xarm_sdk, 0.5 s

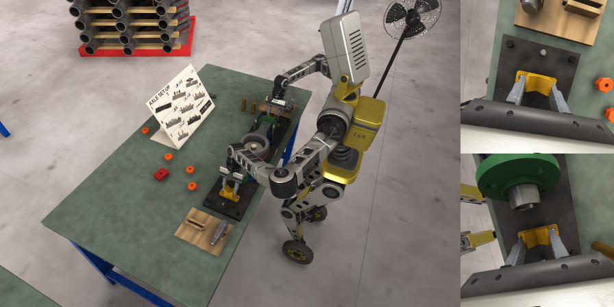R 373 -125 896, 0 30 -95, 100 1 0, 44. L 362 432 895, 0 28 -96, 100 2 1, 44. Base. Camera 33 1084 1933, 30 -60 -74, -89 -46 1
right.set_servo_cartesian([373.4, -124.9, 895.5, 179.9, -17.3, 90.8])
right.set_gripper_position(338)
left.set_servo_cartesian([362.0, 431.5, 895.2, 179.7, -16.5, 91.3])
left.set_gripper_position(338)
base.move(0.0, 0.0, 0.0)

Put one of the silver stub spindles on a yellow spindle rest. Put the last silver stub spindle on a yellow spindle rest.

right.set_servo_cartesian([373.8, -125.7, 893.6, 179.8, -17.3, 90.8])
right.set_gripper_position(461)
left.set_servo_cartesian([362.2, 431.4, 894.3, 179.5, -16.4, 91.3])
left.set_gripper_position(461)
base.move(-0.1, 0.0, 0.0)
